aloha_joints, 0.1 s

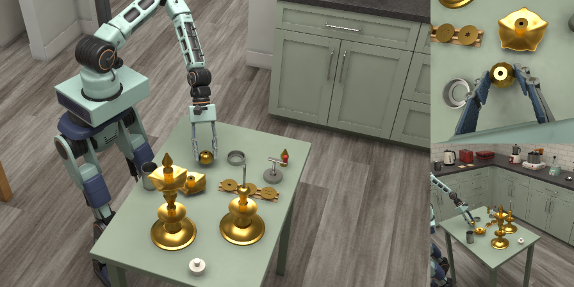R joints -96 68 -56 129 67 18 35, 403 146 846, 44 -37 -82, -65 -76 0, 52. Torso joints 407. Base. Camera 1396 -890 2132, -51 56 -65, 74 67 -1
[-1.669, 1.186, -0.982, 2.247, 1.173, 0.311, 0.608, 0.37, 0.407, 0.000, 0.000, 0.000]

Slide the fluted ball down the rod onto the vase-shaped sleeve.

[-1.665, 1.100, -1.060, 2.277, 1.103, 0.318, 0.542, 0.31, 0.407, 0.000, 0.000, 0.000]
